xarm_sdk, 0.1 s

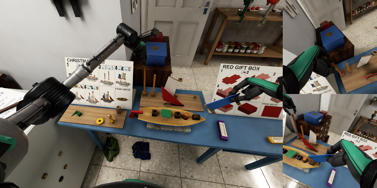R 476 -270 274, 5 40 -91, 99 10 10, 0, tips 15 39 124, 24 51 125, 6 53 125, -10 43 56, -22 42 51. L 658 121 282, 7 -24 -97, -99 -11 -4, 18, tips 16 -24 124, 16 -70 125, 6 -43 74, -10 -40 66, -21 -39 60. Base. Head 12 45. Camera 93 17 632, 67 15 -73, 21 -98 -1
right.set_servo_cartesian([476.1, -269.9, 273.6, 173.8, -23.3, 98.2])
right.set_gripper_position(0)
right.move_thumb(15.1, 39.2, 123.8)
right.move_index(24.1, 51.1, 125.3)
right.move_middle(5.6, 52.7, 124.8)
right.move_ring(-10.0, 42.7, 55.5)
right.move_little(-21.9, 41.6, 50.7)
left.set_servo_cartesian([657.9, 120.6, 281.6, -177.7, -14.1, -84.1])
left.set_gripper_position(159)
left.move_thumb(15.6, -23.9, 124.0)
left.move_index(15.6, -70.4, 125.1)
left.move_middle(6.1, -43.3, 73.9)
left.move_ring(-10.1, -40.3, 65.8)
left.move_little(-21.2, -39.0, 59.6)
base.move(0.0, 0.0, 0.0)
head.move(12.2, 45.1)

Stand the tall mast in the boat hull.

right.set_servo_cartesian([475.9, -269.8, 273.3, 173.8, -23.3, 98.2])
right.move_thumb(18.0, 57.4, 116.7)
right.move_index(21.0, 41.0, 121.0)
right.move_middle(5.5, 44.1, 120.3)
right.move_ring(-10.1, 42.5, 55.6)
right.move_little(-21.2, 40.8, 51.5)
left.set_servo_cartesian([656.9, 121.3, 269.2, -177.6, -14.1, -83.9])
left.set_gripper_position(124)
left.move_thumb(14.6, -26.9, 123.9)
left.move_index(14.6, -67.7, 125.1)
left.move_middle(6.6, -44.0, 73.7)
left.move_ring(-10.2, -40.3, 65.4)
left.move_little(-21.0, -38.9, 59.8)
base.move(0.1, 0.2, 0.0)
